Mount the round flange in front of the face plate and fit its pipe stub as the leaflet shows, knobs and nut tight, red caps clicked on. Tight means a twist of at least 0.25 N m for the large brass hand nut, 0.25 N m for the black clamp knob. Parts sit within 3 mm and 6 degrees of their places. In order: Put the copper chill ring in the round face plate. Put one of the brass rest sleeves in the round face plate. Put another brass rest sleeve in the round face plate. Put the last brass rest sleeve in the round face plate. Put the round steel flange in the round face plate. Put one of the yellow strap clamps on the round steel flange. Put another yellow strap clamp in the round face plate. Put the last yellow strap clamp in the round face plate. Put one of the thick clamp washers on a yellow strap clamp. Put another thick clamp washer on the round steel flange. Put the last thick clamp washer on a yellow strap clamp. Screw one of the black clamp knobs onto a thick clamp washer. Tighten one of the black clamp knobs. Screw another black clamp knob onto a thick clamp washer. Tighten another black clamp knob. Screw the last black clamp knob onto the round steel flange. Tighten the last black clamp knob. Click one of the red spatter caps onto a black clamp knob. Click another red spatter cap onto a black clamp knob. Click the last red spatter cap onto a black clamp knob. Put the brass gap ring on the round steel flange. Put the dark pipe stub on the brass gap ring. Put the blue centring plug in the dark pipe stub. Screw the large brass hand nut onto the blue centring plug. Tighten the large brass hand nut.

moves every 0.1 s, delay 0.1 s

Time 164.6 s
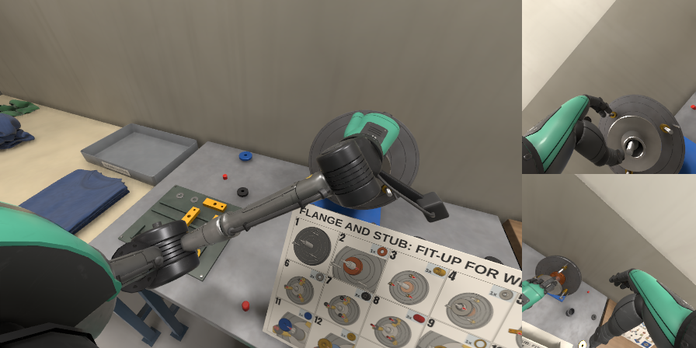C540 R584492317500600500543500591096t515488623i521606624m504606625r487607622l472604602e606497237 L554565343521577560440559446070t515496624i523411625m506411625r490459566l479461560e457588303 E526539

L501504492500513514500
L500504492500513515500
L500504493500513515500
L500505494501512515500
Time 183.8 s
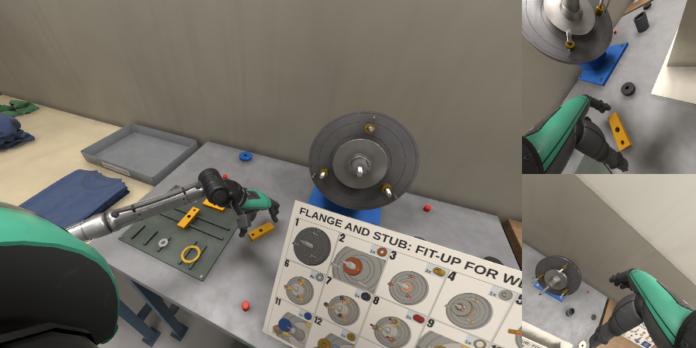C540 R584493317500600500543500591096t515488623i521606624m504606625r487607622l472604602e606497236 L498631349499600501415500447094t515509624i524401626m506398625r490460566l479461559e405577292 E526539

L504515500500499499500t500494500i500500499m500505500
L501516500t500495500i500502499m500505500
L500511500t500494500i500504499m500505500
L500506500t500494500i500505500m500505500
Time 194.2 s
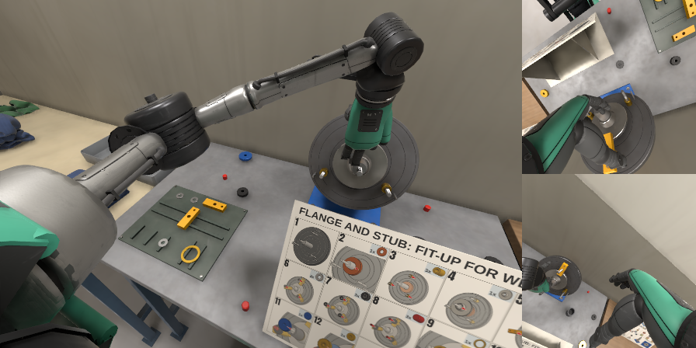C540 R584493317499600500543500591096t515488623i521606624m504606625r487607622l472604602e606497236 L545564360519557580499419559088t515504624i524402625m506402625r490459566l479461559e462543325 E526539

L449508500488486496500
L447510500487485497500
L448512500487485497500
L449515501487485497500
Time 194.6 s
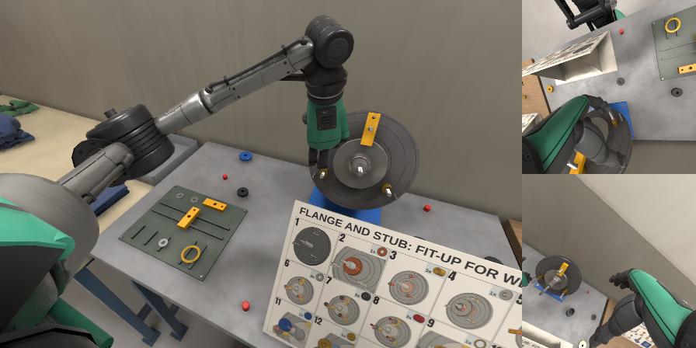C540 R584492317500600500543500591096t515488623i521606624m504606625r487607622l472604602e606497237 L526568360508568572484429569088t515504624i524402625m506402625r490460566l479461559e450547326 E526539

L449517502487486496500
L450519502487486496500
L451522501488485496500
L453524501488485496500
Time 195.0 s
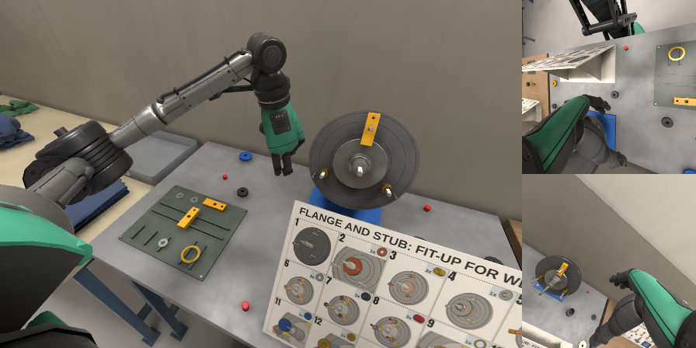C540 R584492317500600500543500591096t515488623i521606624m504606625r487607622l472604602e606497236 L502577360498581558462446575088t515504624i524402625m506402625r490460566l479461559e427553320 E526539

L453525502488486496500
L454527503488486496500
L455529503488486495500
L455530502489485495500e465493477
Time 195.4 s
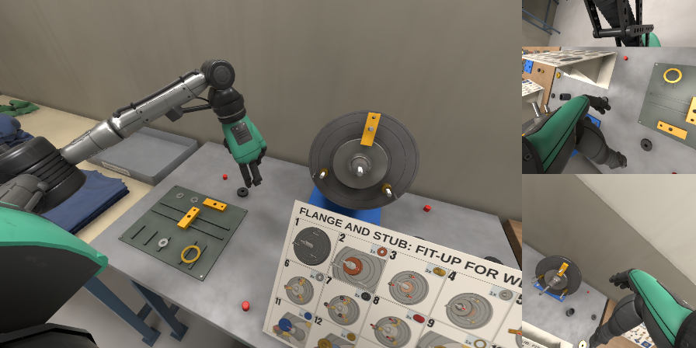C540 R584492317499600500543500591096t515488623i521606624m504606625r487607622l472604602e606497236 L482589360494590542444462573088t515504624i524402625m506402625r490460566l479461559e411554312 E526539

L455531502489485495500
L456532503489486495500
L457533503488486495500
L458534503488486495500
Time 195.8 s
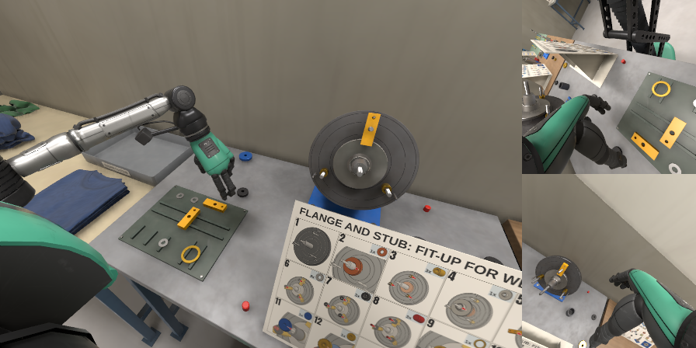C540 R584493317500600500543500591096t515488623i521606624m504606625r487607622l472604602e606498237 L464603361494597525427478565088t515504624i524402625m506402625r490460566l479461559e400551303 E526539

L459535503489486495500
L461535503489486495500
L465535502490487496500
L473531502491489497500
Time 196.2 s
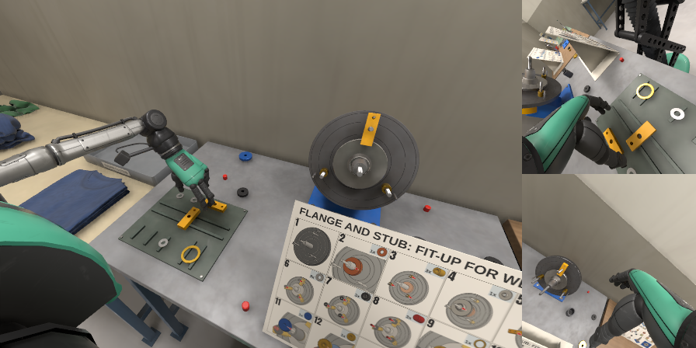C540 R584493317500600500543500591096t515488623i521606624m504606625r487607622l472604602e606498236 L449616361497599510415492552088t515504624i524402625m506402625r490460566l479461559e396551300 E526539

L482525501493491498500
L491518501496494498500
L497513500
L499508500499499500500
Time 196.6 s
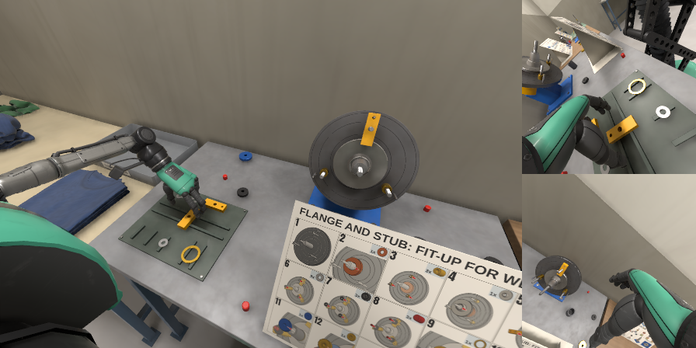C540 R584493317500600500543500591096t515488623i521606624m504606625r487607622l472604602e606498236 L443626361500600501410500543088t515504624i524402625m506402625r490460566l479461559e398555299 E526539

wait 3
L500500500
hold
hold
L502505497t500495500i500506500m500506500
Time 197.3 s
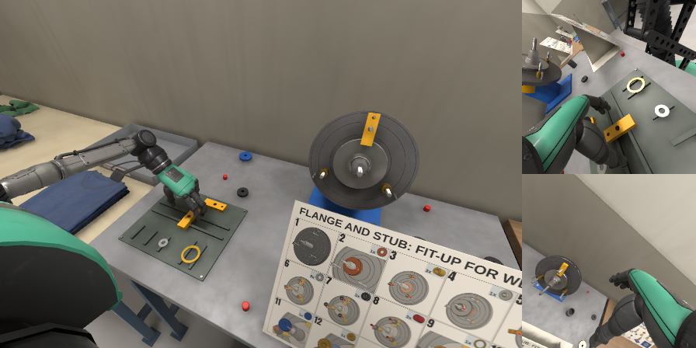C540 R584493317500600500543500591096t515488623i521606624m504606625r487607622l472604602e606497236 L443627361500600501410500543088t515504624i524402625m506402625r490460566l479461559e398556300 E526539

L503510494t500489500i500512500m500511500
L503515495t500489500i500512500m500512500
L501516498t500489500i500512500m500512500
L500513499t500489500i500512500m500512500
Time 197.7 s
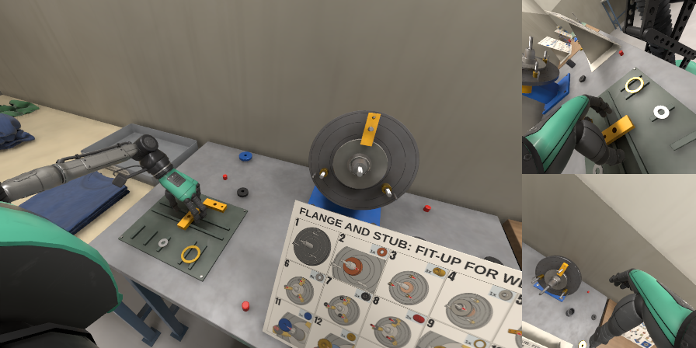C540 R584493317500600500543500591096t515488623i521606624m504606625r487607622l472604602e606498237 L444632360500600500410500543064t515493625i524415625m506414625r490460566l479461559e399558299 E526539

L500506500t500490500i500506500m500510500
L500502500501500499500t500492500i500505500m500505500
Lt500498500m500503500
Lt500501500i499501500m500501500
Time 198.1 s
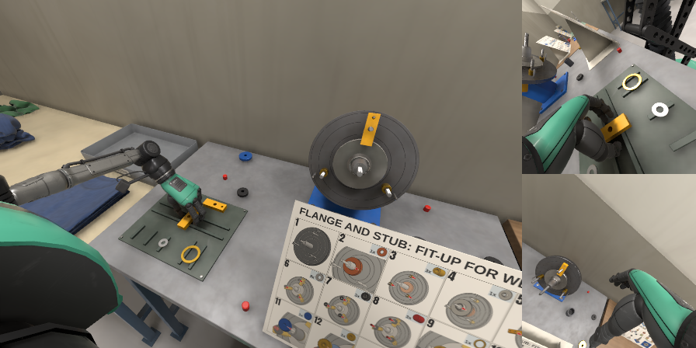C540 R584493317500600500543500591096t515488623i521606624m504606625r487607622l472604602e606497237 L444635360501600501410501543043t515482625i524423625m506425625r490460566l479461559e399558299 E526539

L500501500500500501500t501493499i499505500m500505499r500500499l500500499
Lt501483497i499509499m500508498r500500497l501500497
Lt501479495i499513498m500510497
Lt499502501i500501500m500500501r500500502l500500501
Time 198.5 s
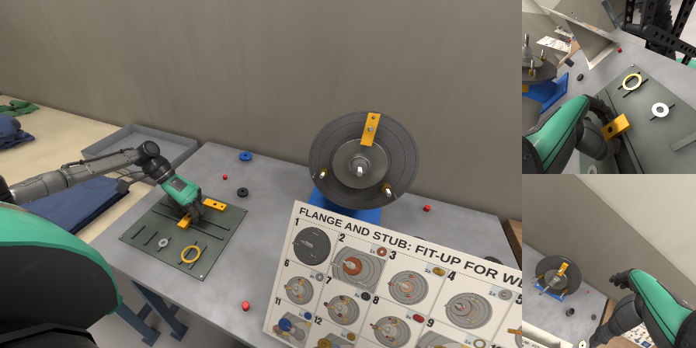C540 R584493317500600500543500591096t515488623i521606624m504606625r487607622l472604602e606498237 L444635360501600501409500542026t516471623i523429625m506432624r490460564l479461558e399558299 E526539

Lt499506502i500497501
Lt500493499i500503500m500503500r500499501l500500501
Lt502478493i499510498m500510497r500500497l501499498
Lt503470488i499514496m500514494
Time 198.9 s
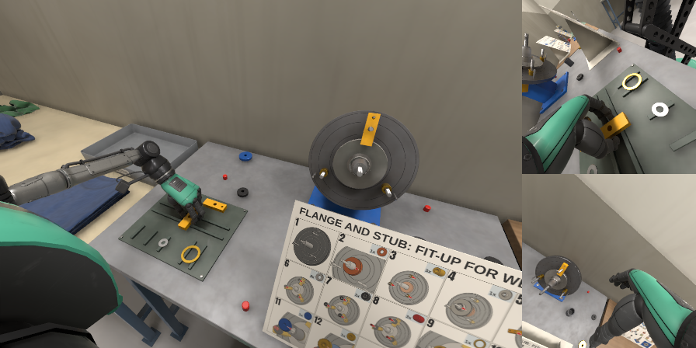C540 R584493317500600500543500591096t515488623i521606624m504606625r487607622l472604602e606498237 L444635360500600501409500542023t515470623i523432625m506432625r490460565l479461559e399558299 E526539

Lt503474489i498514496r500500497l501500497
Lt503473489i498517495m499516494r500500497l500500498
Ll500500498
Lr500500497l500500498
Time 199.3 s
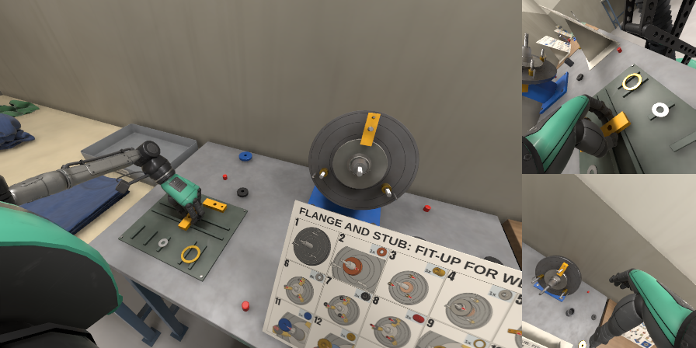C540 R584493317500600500543500591096t515488623i521606624m504606625r487607622l472604602e606498237 L444635360501600501409500543020t516468623i523433625m506433624r491460561l479460555e399559299 E526539

Ll500499498
Lr500499497l500499498
L499499500
L500491500501501500500
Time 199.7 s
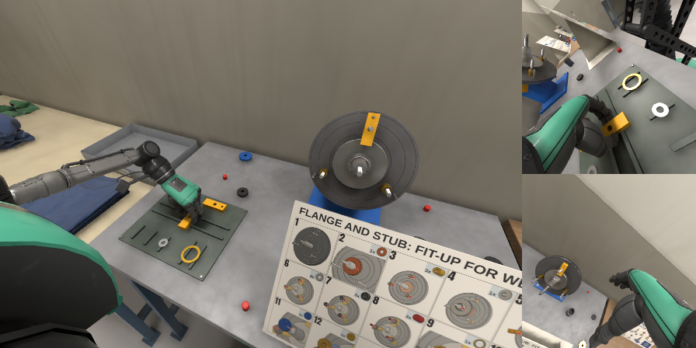C540 R584493317500600500543500591096t515488623i521606624m504606625r487607622l472604602e606498237 L444635360500600501410500543020t516468623i523433625m506434624r491460558l479459553e399558299 E526539

L502479498502503501500i499515495r499499499l500499499
L507466493505507502500
L514457487509511503500
L519453482511514503500t502472488r500499499
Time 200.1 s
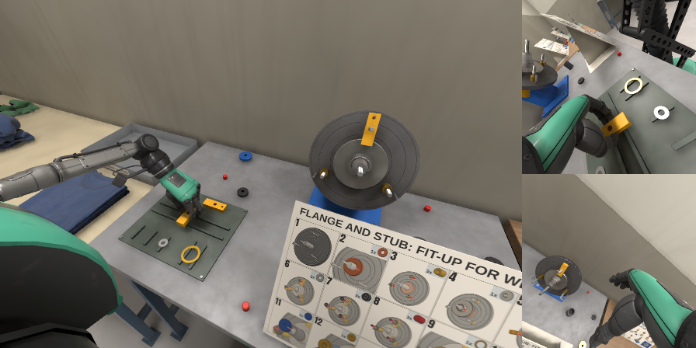C540 R584493317500600500543500591096t515488623i521606624m504606625r487607622l472604602e606497236 L446625358499600506413496549020t516469623i524433625m506434625r490459557l478459552e394550297 E526539

L521451480511515503500
L521451479511515503500
L522452479511515502500
L523453480511515502500
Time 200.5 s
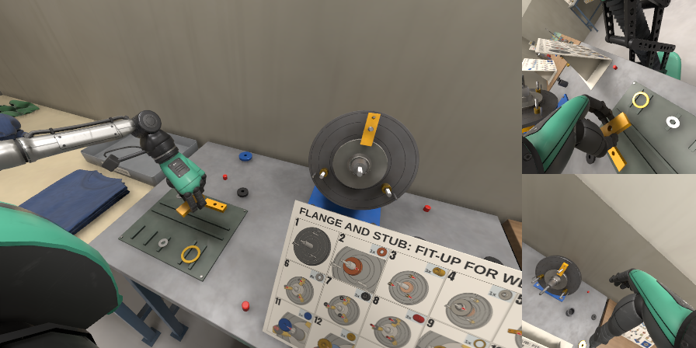C540 R584493317500600500543500591096t515488623i521606624m504606625r487607622l472604602e606497237 L453607351497598522424483563020t515469623i524433625m506434625r490458556l478458551e390541294 E526539

L525454481511515502500
L528456484511515503500
L532459486511516504500
L537462490510515504500e519527525
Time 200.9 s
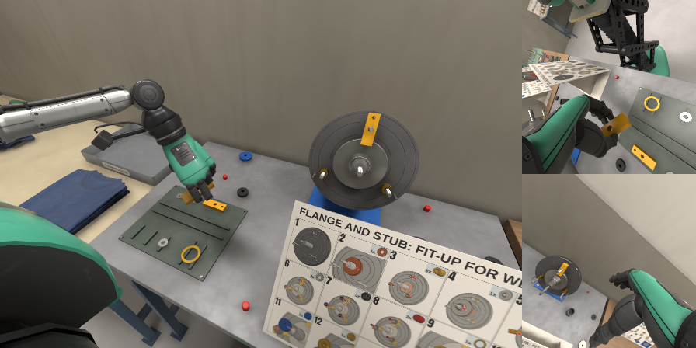C540 R584493317500600500543500591096t515488623i521606624m504606625r487607622l472604602e606497237 L465586343500591540442467575020t515469623i524433625m506434625r490458556l478458551e390539295 E526539

L540465494510515504500e531530534
L544468497511515505500e542529540
L547472499511515506500
L549475501511514506500e554510539
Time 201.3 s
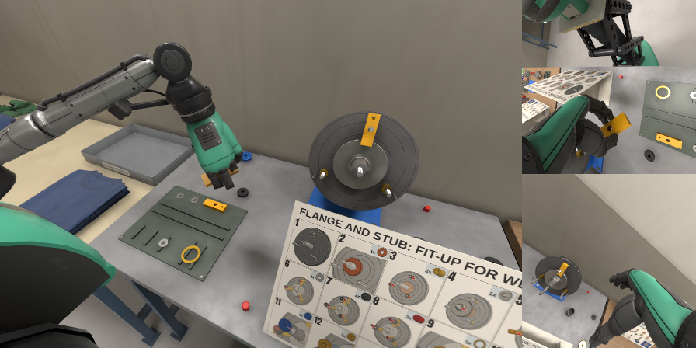C540 R584493317500600500543500590096t515488623i521606624m504606625r487607622l472604602e606498236 L483572341504584554462452579020t515469623i524433625m506434625r490458556l478458551e407550310 E526539

L551477503511514505500e551491534
L552480504510514505500e548477529
L551482506510514506500e544470523
L551484508510513505500e545465518
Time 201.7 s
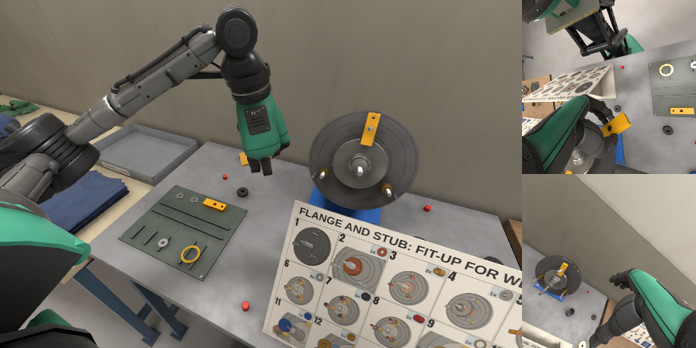C540 R584492317500600500543500591096t515488623i521606624m504606625r487607622l472604602e606497236 L504562343509576564483438576020t515469623i524433625m506434625r490458556l478458551e428543323 E526539

L552487510510512505500e546469513
L553490511509512505500t504472488r500499499l500500499e549479509
L554489511509513505500e552483505
L554493510509513506500e553486500
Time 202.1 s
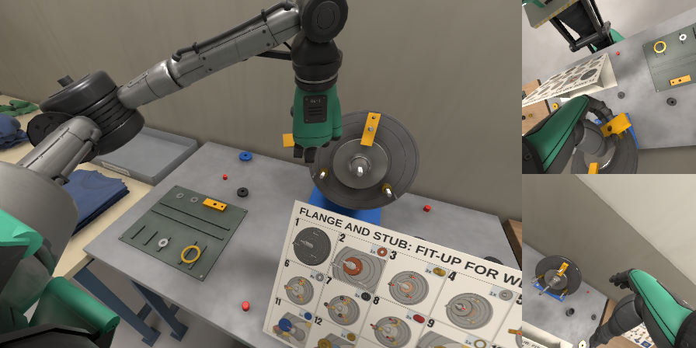C540 R584493317500600500543500591096t515488623i521606624m504606625r487607622l472604602e606498236 L526557348515568572502427568020t515469623i524433625m506434625r490457556l478458551e449532327 E526539

L554495508510513506500
L554496506511514506500
L552504503511514507500
L549507499511513508500
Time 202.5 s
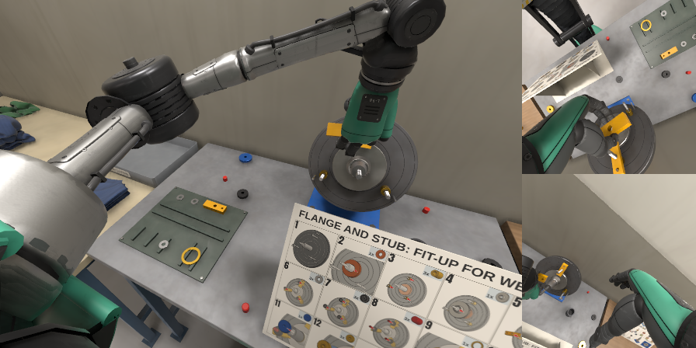C540 R584494317500600500543500590096t515488623i521606624m504606625r487607622l472604602e607498236 L547556352521560577519420557020t516468623i524433625m506434625r490457555l478458551e466530325 E526539

L545513495510513509500
L536523487510513510500
L526532479510512510500
L514541472509510509500
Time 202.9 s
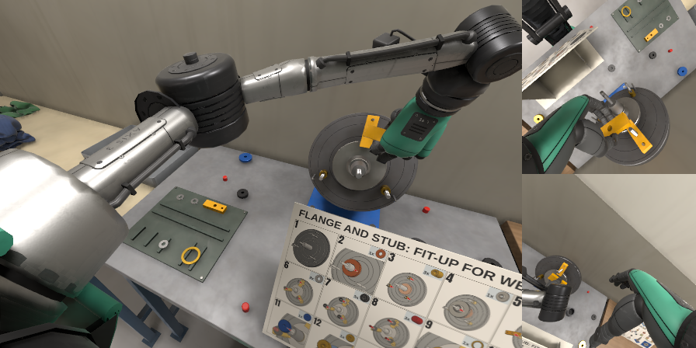C540 R584494317500600500543500590096t515488623i521606624m504606625r487607622l472604602e606498236 L565561350528551581540417539020t516469623i524433625m506434625r490457555l478458551e484528319 E526539

L505545469508508509500
L500547470508508509500
L500546474508508509500
L502538485507508508500
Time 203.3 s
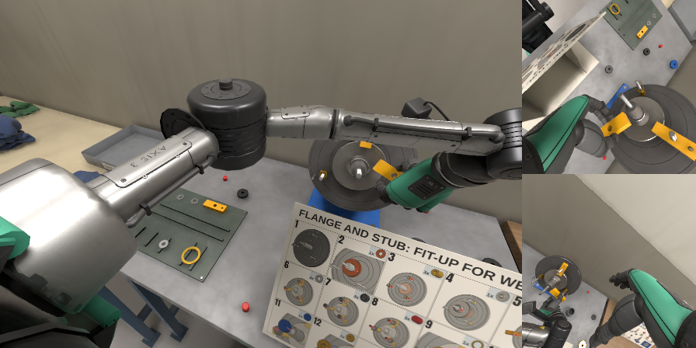C540 R584494317500600500543500591096t515488623i521606624m504606625r487607622l472604602e607498236 L570578338532545584555420522020t516469623i524433625m506434625r490457555l478458551e491535316 E526539

L505528495506507506500e507517495
L505516504503505503500e503516498
L503509506501502502500e500512499
L502501507e499504499
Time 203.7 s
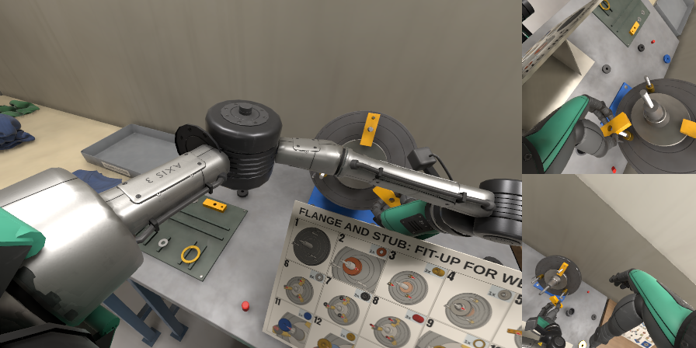C540 R584493317500600500542500591096t515488623i521606624m504606625r487607622l472604602e606497237 L572590335537541584564424509020t516469623i524433625m506434625r490457555l478458551e493541313 E526539

L500501502500501500500
L500500500
hold
hold
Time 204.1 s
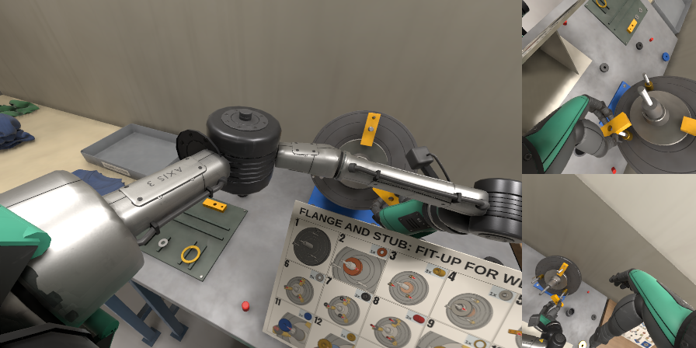C540 R584493317500600500543500591096t515488623i521606624m504606625r487607622l472604602e606497236 L572591336537540584564424508020t516468623i524433625m506434625r490457555l478458551e494542313 E526539

hold
L500500501499499500500
L501500502498498500500
L502500503
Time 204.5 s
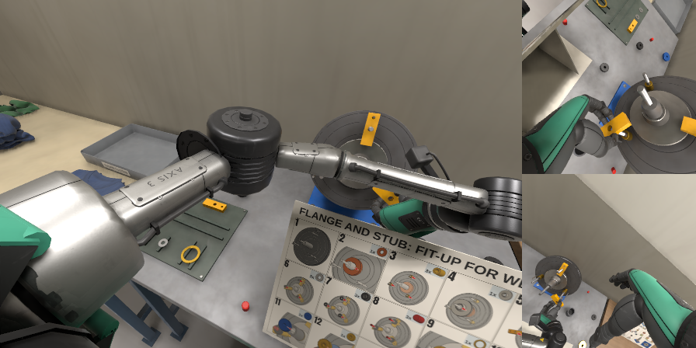C540 R584493317500600500543500591096t515488623i521606624m504606625r487607622l472604602e606498236 L572591337536542583564424510020t516468623i524433625m506434625r490457555l478458551e494543313 E526539

L502500502499499500500
L501501503
L502501504
L502501505
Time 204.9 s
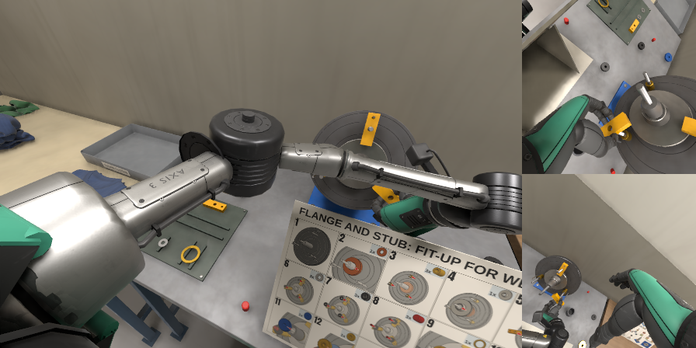C540 R584493317500600500543500591096t515488623i521606624m504606625r487607622l472604602e606497236 L573592338535542583564424512020t516468623i524433625m506434625r490457555l478458551e495543312 E526539

L502501504
L501501503
hold
L500500500
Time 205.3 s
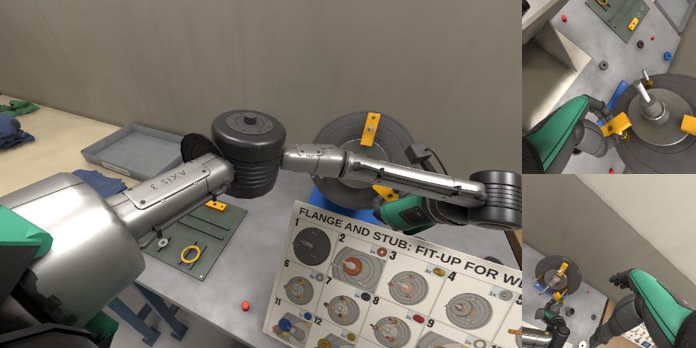C540 R584493317500600500543500591096t515488623i521606624m504606625r487607622l472604602e606497236 L574593340535542583564424511020t516468623i524433625m506434625r490457555l478458551e495543312 E526539

hold
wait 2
L503502506e501506498
L505505512e503511496
L507508516e505510494
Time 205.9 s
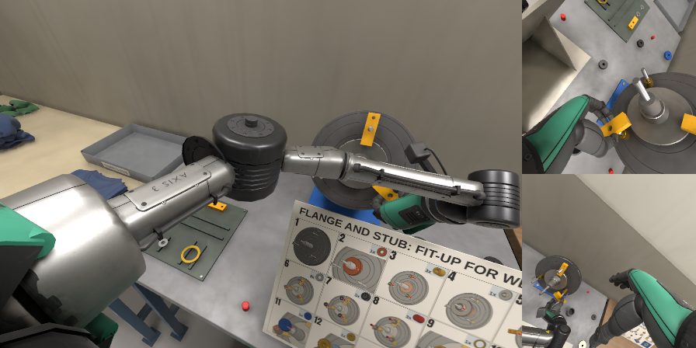C540 R584493317500600500543500591096t515488623i521606624m504606625r487607622l472604602e606498237 L575594342535543583564424512020t516468623i524433625m506434625r490457555l478458551e496546311 E526539

L507507516
L506506513
L505505510
L503503507
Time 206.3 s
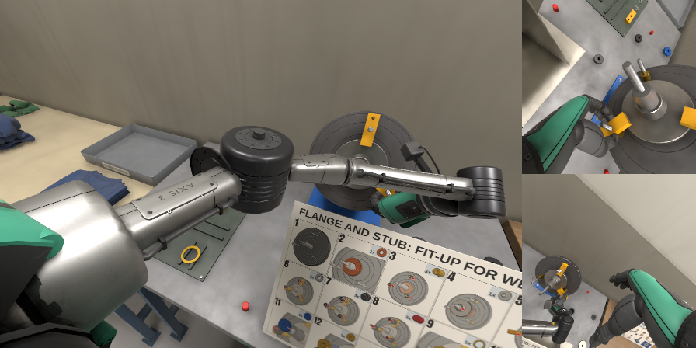C540 R584493317500600500543500590096t515488623i521606624m504606625r487607622l472604602e606498236 L578597348535543583564424512020t516468623i524433625m506434625r490457555l478458551e498548308 E526539

L502501504
L501500502
hold
hold
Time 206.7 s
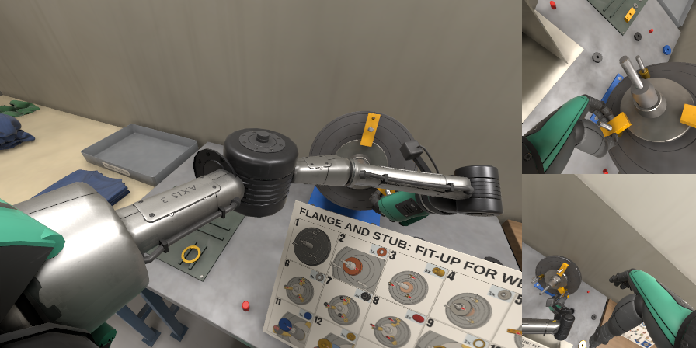C540 R584493317500600500543500590096t515488623i521606624m504606625r487607622l472604602e606498237 L578597349535542583564424512020t516468623i524433625m506434625r490457555l478458551e499548308 E526539

hold
L501501502t501486495i498508498m500508497
Lt499500500i500501500m500501500
Lt500501500i500499500m500499500
Lt500501500i501499500m500499500
Lt500501500i500498500m500498500
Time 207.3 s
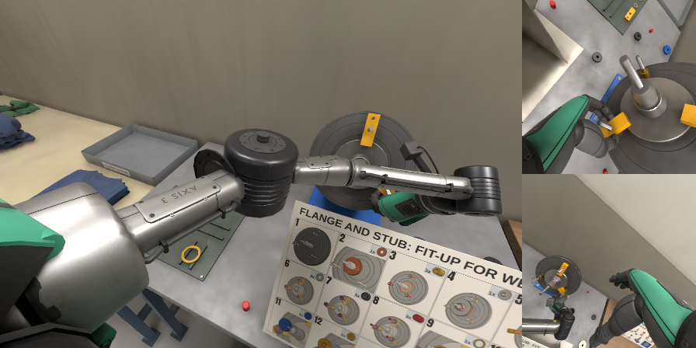C540 R584493317500600500543500591096t515488623i521606624m504606625r487607622l472604602e606498237 L578598349535542583564424511024t515470623i524431625m507431625r490457555l478458551e499548308 E526539

L500500501t500502500i500498500m500498500
Lt500511500i500491500m500491500r500501504l500501503
Lt500511501i500490500m500491500
Li500494500m500495500r500502506l501502506
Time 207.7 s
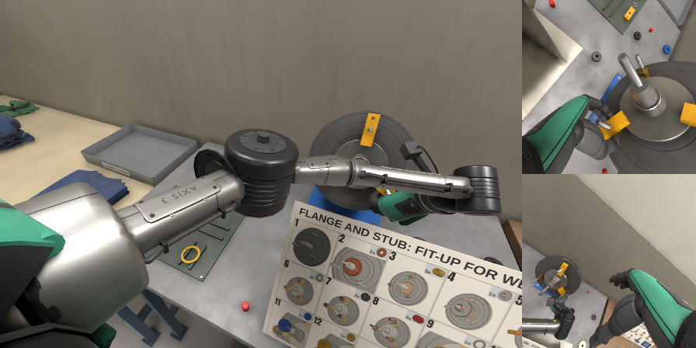C540 R584493317500600500543500591096t515488623i521606624m504606625r487607622l472604602e606498236 L578598350535542583564424511041t515479624i524423625m507423625r490458559l478459553e499548308 E526539

Li499501500m499500500r500501504l501501503
L496496493m500502500r500500504
L490489479t500501500i500502500r500500502l500500502
L487485472499497499500r500500502
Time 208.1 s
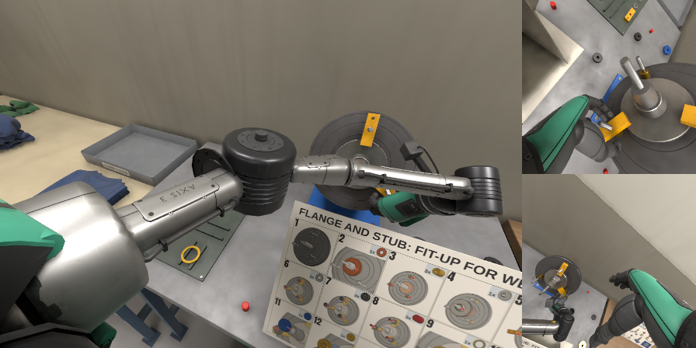C540 R584493317499600500543500591096t515488623i521606624m504606625r487607622l472604602e606498236 L577596346535542583564424511044t515482624i524423625m506424625r490459564l479461557e497547310 E526539

L487484474499493496500r500500502
L490486481499488493500l500500502
L493487488499485491500r500501501
L495487494498483490500e503494500
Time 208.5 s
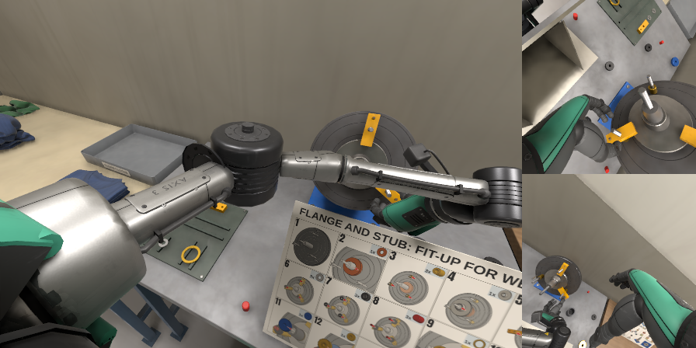C540 R584493317500600500543500591096t515488623i521606624m504606625r487607622l472604602e606498237 L572590338527541587554419522044t515483624i524423625m507424625r490459566l478461559e495547311 E526539

L495486498498483490500e503489501
L495485500498483491500l501500500e502485501
L495485501498483491500e501483501
L495485502498483491500e500487501
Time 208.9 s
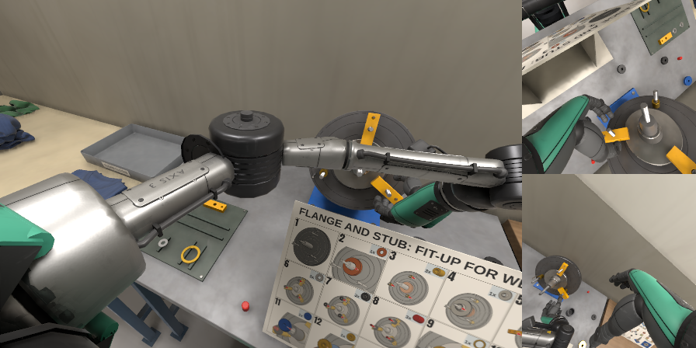C540 R584493317500600500542500591096t515488623i521606624m504606625r487607622l472604602e606498236 L569584337510541591536414535044t515483624i524423625m507424625r490460566l479461559e495541312 E526539

L495484504498483491500e498486502
L495484505498483491500e498485502
L495483506498483491500e498482502
L496482507498483491500e497484501
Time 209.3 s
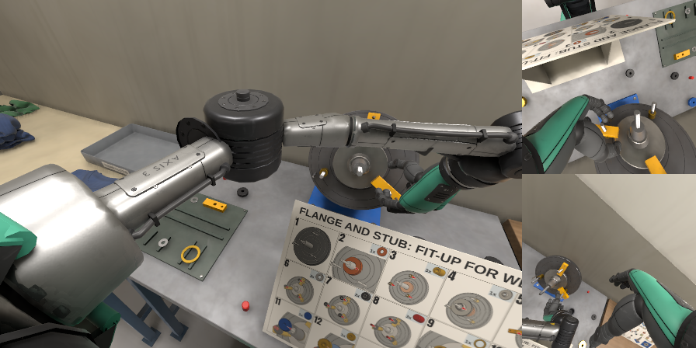C540 R584492317500600500543500591096t515488623i521606624m504606625r487607622l472604602e606497236 L566577339493544590514411544044t515483624i524423625m507424625r490460566l479461559e495534312 E526539

L496482507498483491500e497488501
L496482507498482491500e497484500
L495483508498483491500e497485501
L495482509499483491500e496488501
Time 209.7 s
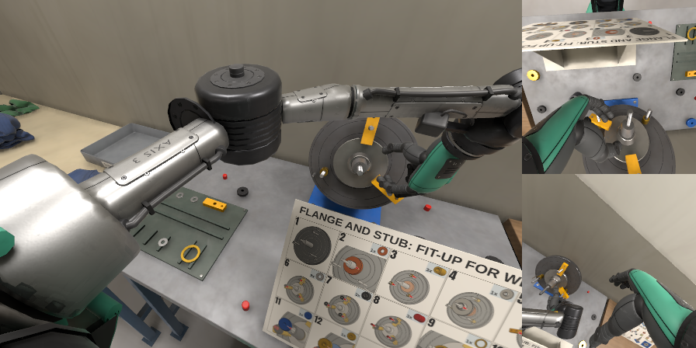C540 R584492316500600500543500591096t515488623i521606624m504606625r487607622l472604602e606497237 L564570342477548585490412547044t515483624i524423625m507424625r490460566l479461559e494528313 E526539

L494484509498483490500e494487503
L492486509498483490500e492488505
L490488509498483491500e490493505
L489488509498483491500e488493506
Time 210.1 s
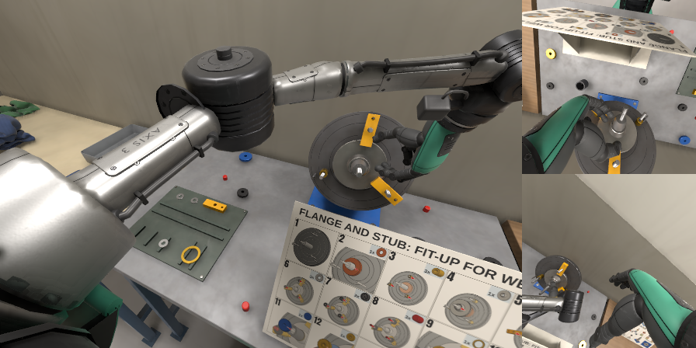C540 R584493317500600500543500590096t515488623i521606624m504606625r487607622l472604602e606498237 L561564345465555576467417544044t515483624i524423625m507424625r490460566l479461559e491524314 E526539

L487490510499483491500e485497508
L484492510499483491500e482499510
L482494510498483491500
L481496510498483490500
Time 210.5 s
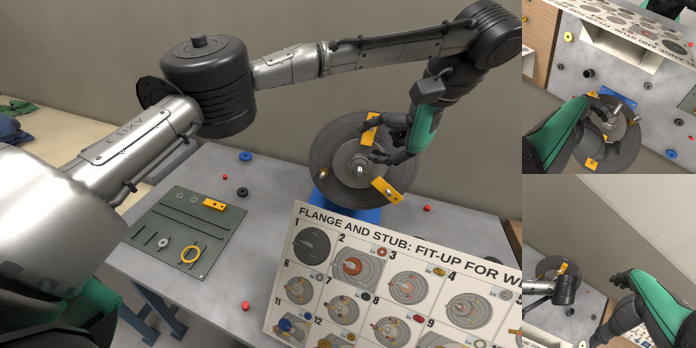C540 R584493317500600500542500591096t515488623i521606624m504606625r487607622l472604602e606497236 L554561349455562564446424535044t515483624i524423625m507424625r490460566l479461559e484523318 E526539

L479499510499483490500
L476501510499483491500
L473503511498483491500
L471505511498484491500
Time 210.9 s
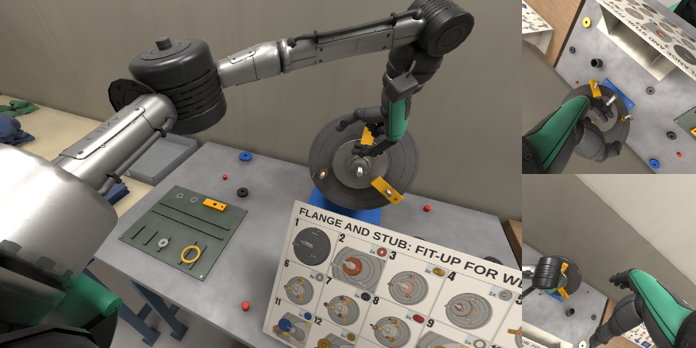C540 R584493317500600500543500591096t515488623i521606624m504606625r487607622l472604602e606498236 L544562353450570551429433521044t515483624i524423625m507424625r490460566l479461559e472525323 E526539

L469507511499483491500
L467510510499483491500
L464513511499483490500e455508505
L461515511499483490500e454510503
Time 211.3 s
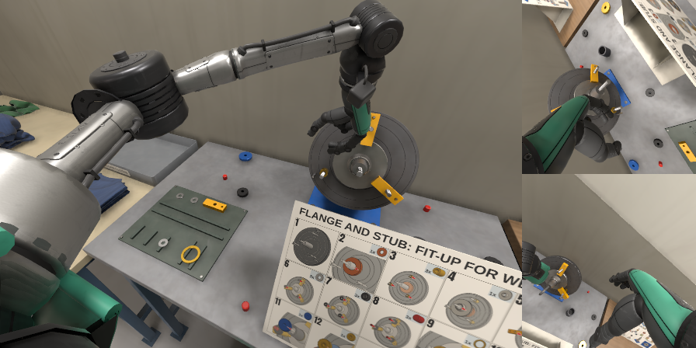C540 R584493317499600500543500591096t515488623i521606624m504606625r487607622l472604602e606498236 L530567357449578538417444503044t515483624i524423625m507424625r490460566l479461559e455530327 E526539

L458517511499483491500e451516499
L455523511498483491500
L454520513499483490500
L453525512499483491500
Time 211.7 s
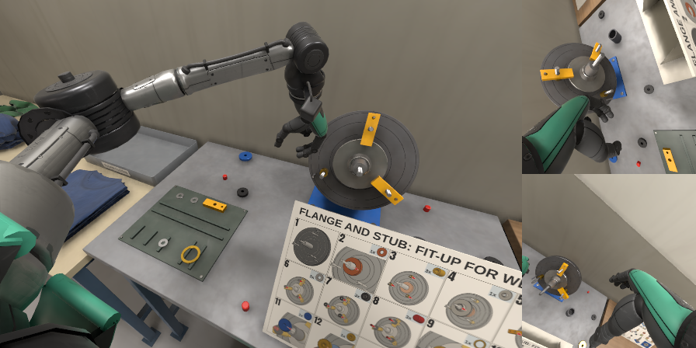C540 R584493317500600500543500591096t515488623i521606624m504606625r487607622l472604602e606498236 L512575361453585524412457482044t515483624i524423625m507424625r490460566l479461559e434536325 E526539

L452525511499484491500
L452527511499484490500
L452528511500483490500
L454528511500483491500
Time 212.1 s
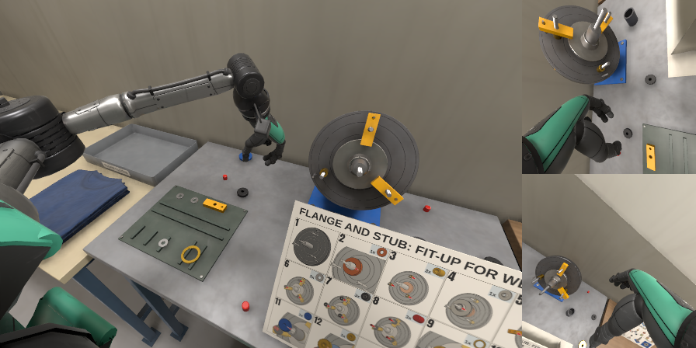C540 R584493317500600500543500591096t515488623i521606624m504606625r487607622l472604602e606498236 L492587366462591513413469461044t515483624i524423625m507424625r490460566l479461559e414541316 E526539

L455529510500483491500
L457530510500483490500
L459531509500483490500
L462532508500483491500
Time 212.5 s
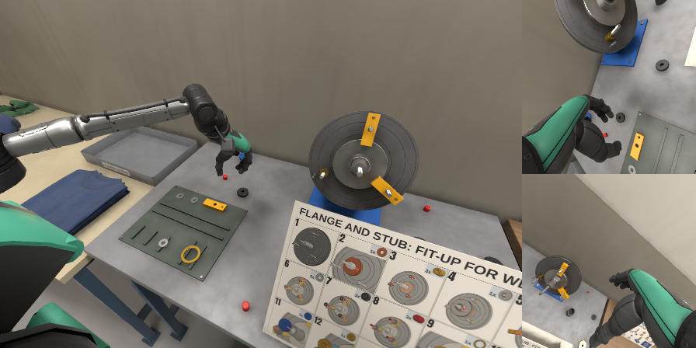C540 R584493317500600500543500591096t515488623i521606624m504606625r487607622l472604602e606498236 L474599370473596505422481441044t515483624i524423625m507424625r490460566l479461559e400542305 E526539

L466535507501483491500
L473538506502483491500
L481541504502483491500
L487540502502483491500
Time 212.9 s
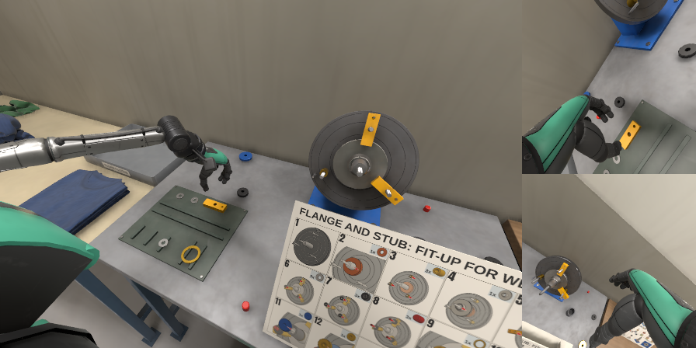C540 R584493317500600500543500591096t515488623i521606624m504606625r487607622l472604602e606498237 L463615372485599501437491423044t515483624i524423625m507424625r490460566l479461559e394542299 E526539

L491535501502483491500
L493527501502485492500
L496517501501488493500
L498510501500492495500
